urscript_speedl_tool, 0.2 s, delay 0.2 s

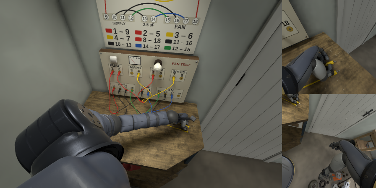R 361 568 -24, -7 99 -13, 68 14 72, 96, tips 15 -12 123, 21 106 124, 4 106 125, -13 107 122, -28 104 102. L 295 725 415, 41 88 -24, -42 -5 -91, 7, tips 18 -31 106, 18 -63 108, 6 -43 74, -10 -40 66, -21 -39 60. Base. Head 49 46. Camera 728, 0 72 70, 100 0 0

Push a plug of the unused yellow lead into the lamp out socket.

speedl(in_tool([0.000, 0.000, 0.000, 0.00, 0.00, 0.00]), a=5) # right
rq_move(0) # right
set_thumb([0.000, 0.000, 0.000]) # right
set_index([0.000, 0.000, 0.000]) # right
set_middle([0.000, 0.000, 0.000]) # right
set_ring([0.000, 0.000, 0.000]) # right
set_little([0.000, 0.000, 0.000]) # right
speedl(in_tool([-0.003, -0.027, 0.000, 0.00, 0.00, 0.00]), a=5) # left
rq_move(236) # left
set_thumb([-0.005, -0.002, -0.001]) # left
set_index([0.000, 0.000, 0.000]) # left
set_middle([0.000, 0.000, 0.000]) # left
set_ring([0.000, 0.000, 0.000]) # left
set_little([0.000, 0.000, 0.000]) # left
set_base([0.000, 0.000, 0.00])
set_head([0.00, 0.00])
